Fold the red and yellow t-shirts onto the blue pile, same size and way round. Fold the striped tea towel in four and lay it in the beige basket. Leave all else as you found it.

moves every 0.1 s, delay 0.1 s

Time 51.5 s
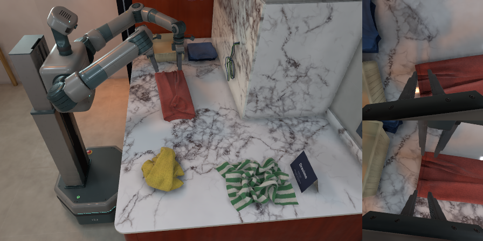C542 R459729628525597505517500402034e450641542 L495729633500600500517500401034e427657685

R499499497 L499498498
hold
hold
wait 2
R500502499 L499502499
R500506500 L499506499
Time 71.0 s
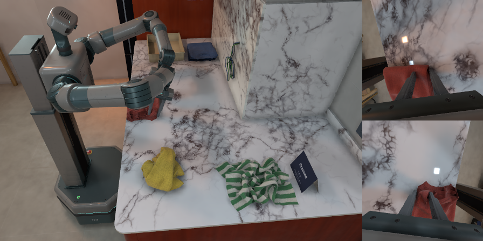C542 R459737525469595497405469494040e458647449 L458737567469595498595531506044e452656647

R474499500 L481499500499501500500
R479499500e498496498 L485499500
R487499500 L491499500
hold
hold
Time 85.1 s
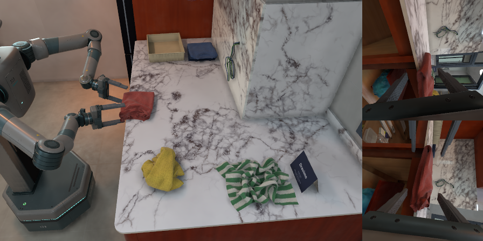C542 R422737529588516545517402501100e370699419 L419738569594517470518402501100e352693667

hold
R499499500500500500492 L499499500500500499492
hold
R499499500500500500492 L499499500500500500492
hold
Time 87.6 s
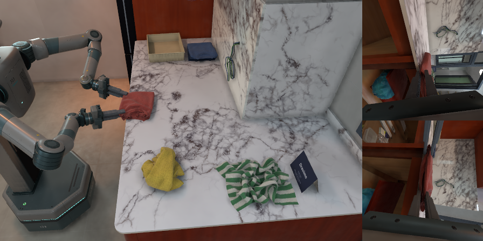C542 R422738529588516545518402502010e370699420 L419738569594516470518402501009e352693667

R499499500500500500496 L499499500500500500497
hold
R499499500500500500497
R499499500500500500497
L499499500500500500497
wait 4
R501493500500500503500e502488500 L501493500500500503500
R503487500500500507500e503476499 L503487500499500507500
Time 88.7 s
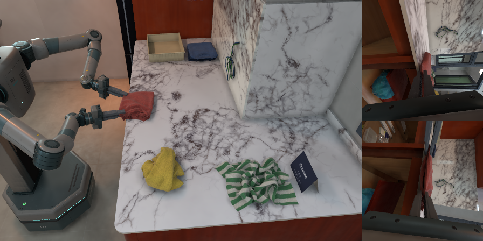C542 R422737530588517545518402502009e370698420 L419737569594517470518402501007e352692667

R505479500499500512500e504460499 L504479501499499512500
R504474500499500517500 L503474501499500517500
R501470499498500519500 L500470500499500519500
R496469499498500521500 L497469499499500520500e494438501
R493470499498500521500 L494470499499500521500e491438500
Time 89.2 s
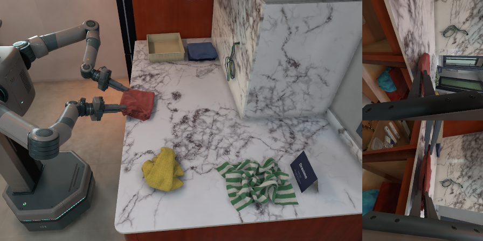C542 R423727529582537544540409503009e371678418 L420727569588537470540408503007e351673669

R492470500498500521500 L492470499499500521500e488438499
R492472500499500521500 L491472500498500521500e485441498
R491473500499500521500 L491474500498500521500
R490475499499500521500 L491475500499500521500
R490476499498500521500 L490476499499500521500
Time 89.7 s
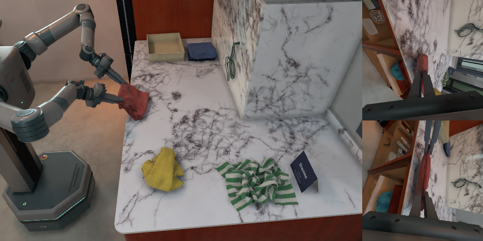C542 R420715529566561543566425505009e366655418 L417716569572561468566425505007e345648668

R489477499498500521500 L489477499499500521500
R488478499498500521500 L488478499498499521500
R488479499499500521500e491469508 L488479499498499521500
R488480499499500521500 L488480499498499521500
R487481500499500521500 L487481498499500521500
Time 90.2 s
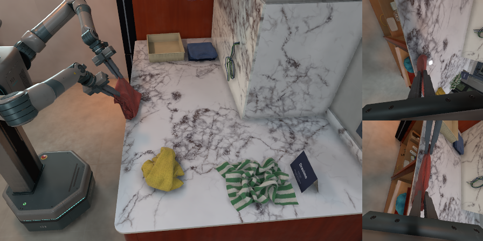C542 R416706529545579541585448507009e362639421 L413707569551579467585448507007e339632663

R487482500498500521500 L487481498499500521500
R487482500498500521500 L486482498498500521500e506497491
R487483499499500520500 L486484498498500520500e508500491
R487486500499500517500 L488487498498501517500e509502492
R490490500499500513500 L490490499499501514500
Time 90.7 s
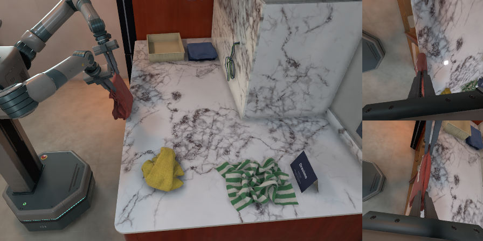C542 R411699529520590539597475508009e363636425 L408700568526590465597475508007e340629660

R493493500499500508500 L493493499
L496496500
R498499500500500502500
L499499500500500501500
L499499500
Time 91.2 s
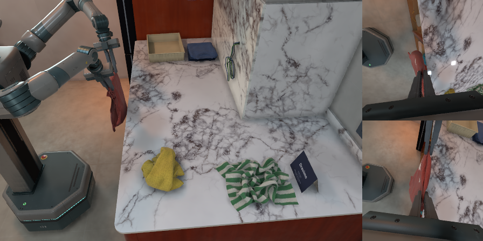C542 R410698529513591539598483508009e364636426 L407698568519591464598482508007e342630659

hold
hold
hold
R498490499 L499491500500500499500
R499481499500500499500 L499482500
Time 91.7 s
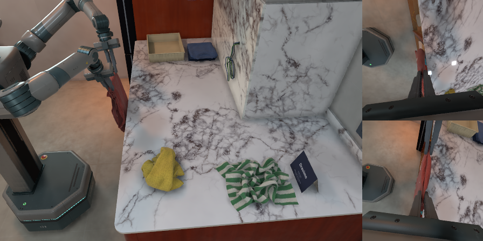C542 R410698529513591539598483508009e364636426 L407698568519591464598483508007e342630659

R499468500500500498500e494487503 L499468500500500498500
R499460500500500497500e492483505 L499460500500500498500
R500454500500500497500e491481506 L500455500500500497500e491483494
R502454500500500496500e492482505 L501454500501500496500
R506455500501500494500e492483505 L505454500501500494500
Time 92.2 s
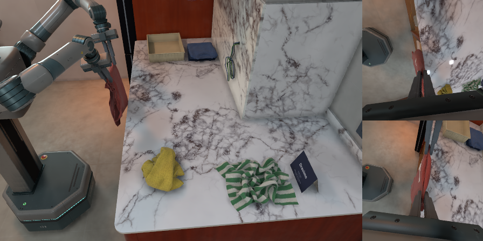C542 R411682529516591539597479508009e360629427 L408682568522591464597479508007e338624658

R510456501501500492500 L510456500501500492500
R516456501501500490500 L516457501501500490500
R520458502500500490500 L521459502501500490500
R520465502500500491500 L521465502500500491500
R517473502501500493500 L517473501500499493500e500493493
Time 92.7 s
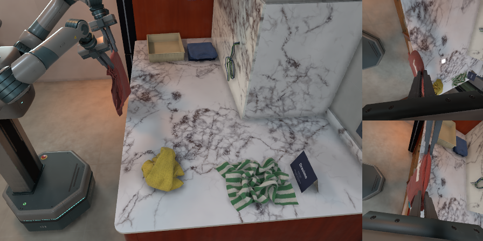C542 R418664529528587540594467508009e358623430 L415664569534587465594466507007e336618655

R511484500 L510484501e500495495
L504491500
L500497500500500499500
R499499500500500499500 L499499500500500499500
hold
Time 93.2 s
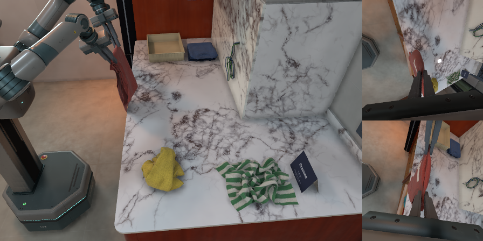C542 R421660529531586540593463508009e357622431 L417660569537586466593463508007e335617654

hold
hold
hold
hold
hold
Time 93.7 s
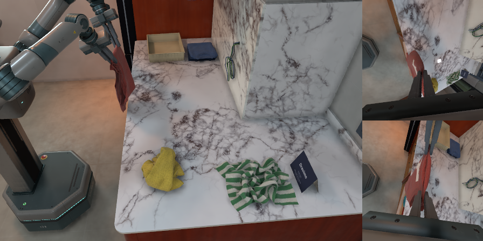C542 R421660529531586540592463508009e357622431 L417660569538586466592463508007e335617654

hold
hold
hold
hold
hold
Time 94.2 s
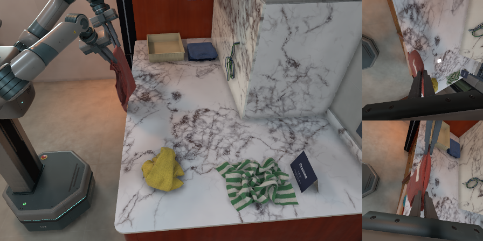C542 R421660529531586540592463508009e357622431 L417660569538586466592463508007e335617654

hold
hold
hold
hold
hold
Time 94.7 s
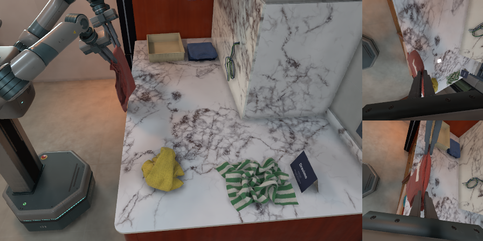C542 R421660529531586540592463508009e357622431 L417660569538586466592463508007e335617654

hold
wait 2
B504500500
B512500501
B521500501
B530500501
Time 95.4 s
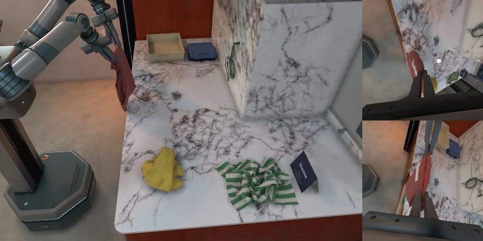C542 R424659530532586540592462508009e362622431 L421660569538586466592462508007e340617654

R502501500 L502501500 B539501502
B545501502
B549500502
B551500502
B552501502
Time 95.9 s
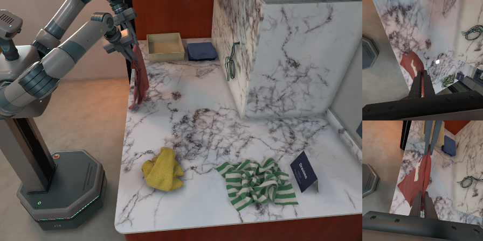C542 R450660533531586541592463509009e388622434 L446660573538586466592463509007e363617657

B550501502
B547500503
B542500502
B536501501
B527501501
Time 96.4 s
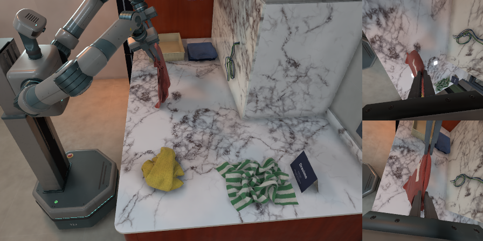C542 R474660537530586541592463509009e412622437 L471660576538586466592463509007e386617660

B518500501
B508500501
hold
hold
hold
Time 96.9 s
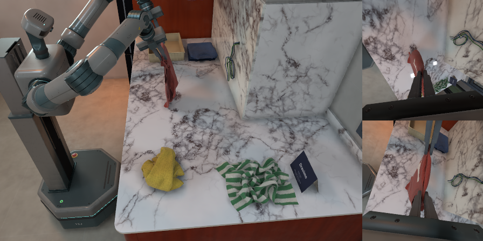C542 R478660538531586541592463509009e417622438 L474660577538586466592462510007e390616661

hold
hold
hold
hold
hold
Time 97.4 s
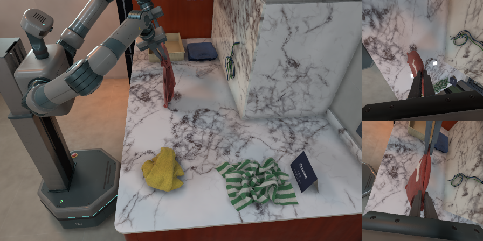C542 R479660538530586541592463509009e417622438 L475660577538586466592463510007e391617661

hold
hold
hold
hold
hold
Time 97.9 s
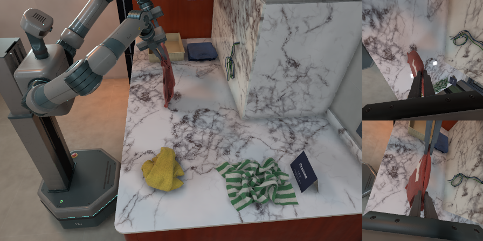C542 R479660538531586541592463509009e417622438 L475660577538586466592463510007e391617661

hold
R511499501 L511499501
R526499502 L527499502
R545500503 L546500503e528511478
R557501504500501500500e523510533 L558501504500501500500e534513471
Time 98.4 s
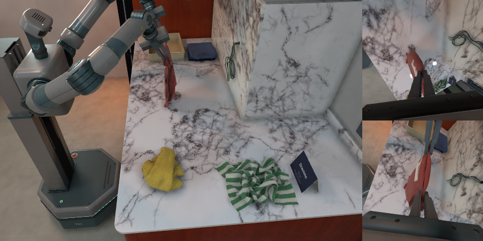C542 R486660538530586541592463510009e421624442 L482660578538586466592463509007e395619657

R560501504e524511537 L560501504e536514467
R556500504e522511538 L556500504e535515466
R548500503e520512537 L549500504e531515467
R542500503500501498500e518511535 L543500503
R535501502e515510532 L535501502
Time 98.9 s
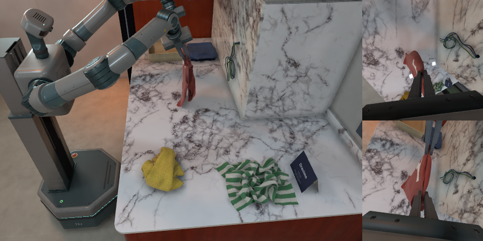C542 R510661540530586541593464509009e429628457 L506661580537586466593464508007e409624644

R528502502 L528502501500501499500
R520503501500501499500 L520503501
R512504501500502499500 L513504501
R504509500 L504508500
R496515499 L496516500
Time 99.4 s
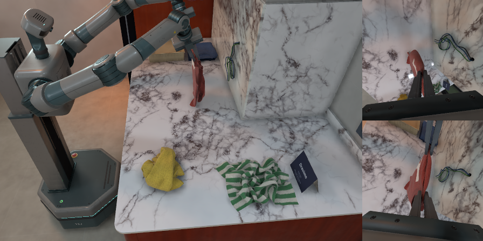C542 R518663541531586540593463508009e432631464 L515663580537586465593463507007e415628637

R489527498 L489527500
R483537498e501513475 L483537499500500499500e495510526
R480543499e500515473 L479543499e493511528
R477544499e499514473 L477544498e492511527
R475541498500500499500e498514475 L475540499500500499500e494511525
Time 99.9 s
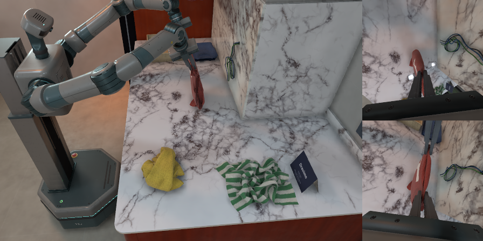C542 R512678541532586540592462507009e432636453 L509679580538586466592462507007e411632648

R475537498e497512476 L475537498500500499500e493509522
R474534498500499498500e497511478 L474534498500500498500e492508520
R472532498e496509479 L472533498e491507519
R471532497500499498500e495509480 L471531498500500498500e491506518
R469531497e495508481 L469531498e491505517
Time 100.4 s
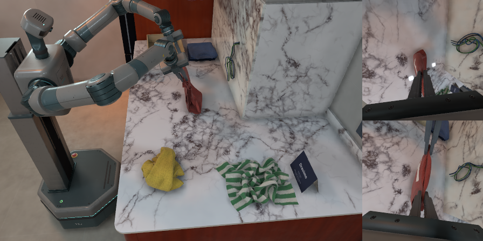C542 R502694540534585540591460507009e430639442 L498694579540585466591460508007e406634658

R468530497501500498500e495507482 L468530498500500498500e491504515
R468529497e495506484 L468530498e491503514
R467529498500500498500 L467529497500501498500e492503512
R467529498500500498500 L467529498500501498500e493503511
R467529498500500498500 L467529498500501498500e493502510
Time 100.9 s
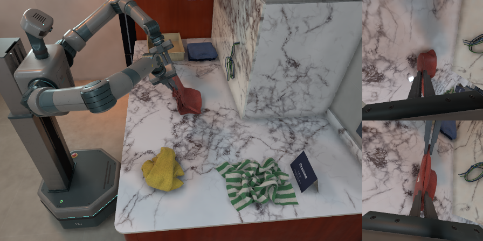C542 R488707539537584540590457507009e427641435 L485707578543584466590457507007e402634665

R467528497500500498500 L467528498500500497500e494503509
R467528498500499497500 L467528497500500497500e496504507
R467528498500499496500 L467528497501500496500
R466528498501500495500 L466527497501500495500
R466527497501500495500 L465527498501500496500
